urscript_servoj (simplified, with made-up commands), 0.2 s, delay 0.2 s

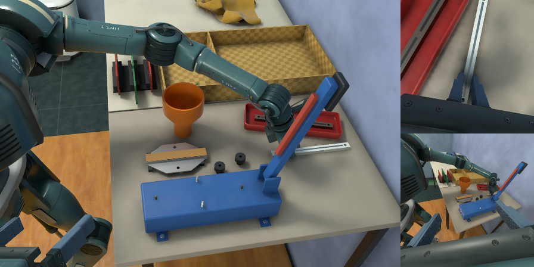R joints 18 60 31 126 -48 88 -46, 301 -243 359, 20 90 -39, 93 -5 37, 110. L joints 79 21 -89 42 -110 63 44, 697 252 16, 36 11 -93, 30 -96 0, 16. Torso joints 431. Base. Camera 517 -490 847, -6 67 -74, 99 13 4
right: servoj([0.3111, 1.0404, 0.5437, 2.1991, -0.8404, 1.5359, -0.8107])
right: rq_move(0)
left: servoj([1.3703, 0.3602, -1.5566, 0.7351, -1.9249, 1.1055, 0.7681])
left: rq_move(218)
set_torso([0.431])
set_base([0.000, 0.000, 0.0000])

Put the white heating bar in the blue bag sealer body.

right: servoj([0.3111, 1.0404, 0.5447, 2.2001, -0.8401, 1.5358, -0.8097])
left: servoj([1.4125, 0.4360, -1.5620, 0.9089, -1.9399, 1.1731, 0.8558])
left: rq_move(232)
set_base([0.000, 0.000, 0.0001])
